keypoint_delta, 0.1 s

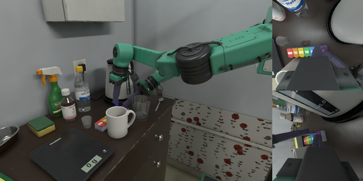R -48 353 669, -77 58 -27, 50 81 31, 0. L -95 329 657, -18 98 10, 53 2 85, 0. Camera 1213, 0 39 92, 100 0 0

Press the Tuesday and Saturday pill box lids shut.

R499504500501502500502502501 L511507490519504491519505491
